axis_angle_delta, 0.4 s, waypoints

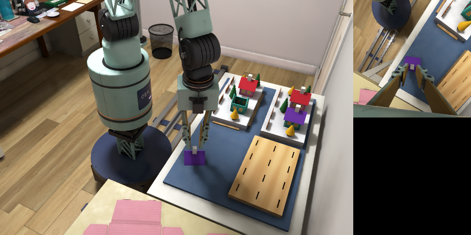R 543 -337 897, 0 0 -100, 90 44 0, 29. Camera 808 -1013 1629, -33 68 -66, 90 44 0

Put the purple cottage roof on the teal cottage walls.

position: 0.1 -0.1 -2.0; gripper: 3.0
